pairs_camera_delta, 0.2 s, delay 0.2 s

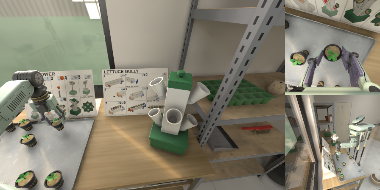R -460 135 613, 0 81 58, 94 -20 28, 56. Base. Head -18 36. Camera 1363, 0 -81 -59

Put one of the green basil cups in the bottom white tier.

position x=+75 y=-45 z=-33 rotation rx=-3.9 ry=-8.7 rz=-8.4 grip=-1 | base forward=+0 left=+0 turn_left=+0.0
